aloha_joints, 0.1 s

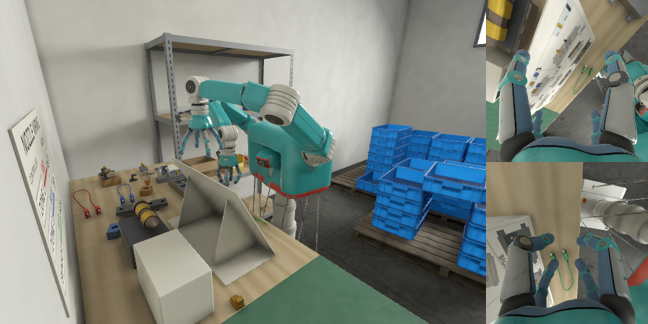R joints 127 25 -101 106 -58 60 127, 324 23 114, 0 -1 -100, -82 58 0, 48, tips 0 -34 123, 28 0 124, 0 27 124, -28 0 124. L joints 121 48 -86 80 -57 98 -32, 466 128 301, 0 0 -100, 0 -100 0, 126, tips 0 73 123, 73 0 123, 0 -73 123, -73 0 123. Torso joints 404. Base. Camera 680 921 510, -41 -86 -30, -90 43 -1
[2.117, 0.832, -1.501, 1.400, -1.002, 1.703, -0.554, 1.00, 0.000, 0.073, 0.123, 0.073, 0.000, 0.123, 0.000, -0.073, 0.123, -0.073, 0.000, 0.123, 2.209, 0.438, -1.754, 1.849, -1.021, 1.051, 2.222, 0.38, 0.000, -0.034, 0.123, 0.028, 0.000, 0.124, 0.000, 0.027, 0.124, -0.028, 0.000, 0.124, 0.404, 0.000, 0.000, 0.000]

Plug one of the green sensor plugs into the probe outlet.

[2.117, 0.831, -1.501, 1.396, -1.002, 1.704, -0.556, 1.00, 0.000, 0.073, 0.123, 0.073, 0.000, 0.123, 0.000, -0.073, 0.123, -0.073, 0.000, 0.123, 2.154, 0.277, -1.737, 1.722, -1.069, 1.046, 2.099, 0.28, 0.000, -0.028, 0.121, 0.017, 0.000, 0.121, 0.000, 0.017, 0.121, -0.017, 0.000, 0.121, 0.404, 0.000, 0.000, 0.000]
